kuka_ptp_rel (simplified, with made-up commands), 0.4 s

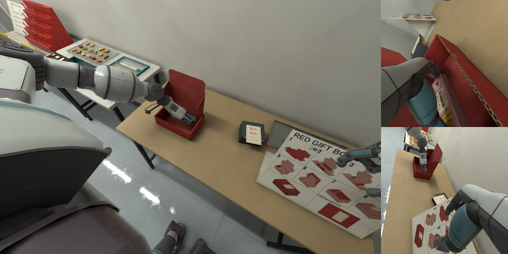R joints 68 88 -55 134 96 -54 -11, 462 -286 335, -1 1 -100, 57 82 0, 39, tips 21 17 153, 22 99 155, 8 54 93. L joints 81 73 -104 100 125 -23 -106, 584 375 21, 43 1 -90, -1 100 1, 119, tips 22 30 142, 30 -146 143, 5 -147 144. Torso joints 535. Base. Camera 133 38 721, 49 30 -82, 52 -85 0

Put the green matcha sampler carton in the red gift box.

R: PTP_REL {A1 -0.03, A2 0.20, A3 -0.02, A4 0.13, A5 0.07, A6 0.15, A7 -0.06}
R: GRIP(39.6)
L: PTP_REL {A1 2.41, A2 2.18, A3 -0.40, A4 3.04, A5 -3.26, A6 -1.11, A7 4.07}
L: SET_middle({middle_x -0.1, middle_y 1.1, middle_z 0.1})
